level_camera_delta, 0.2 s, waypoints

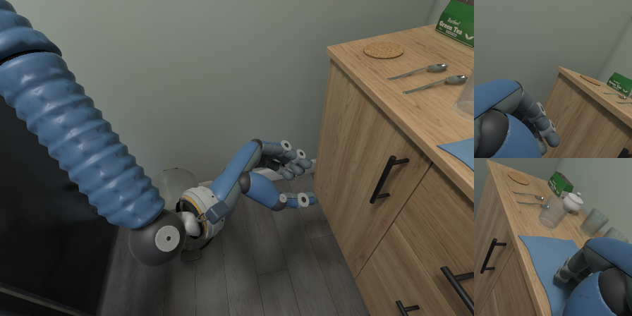R 324 308 88, 0 100 0, 60 0 80, 154, tips 26 -17 196, 37 167 199, 7 168 200, -22 168 194. L 81 429 321, 85 52 8, 1 13 -99, 55, tips 26 -35 198, 37 -115 200, 7 -116 200, -22 -116 194. Camera 1144, -10 72 68, 99 14 0

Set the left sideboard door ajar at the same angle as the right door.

R500500500500500500500 L553512492496489480501t500501500i500500500m500500500r500500500
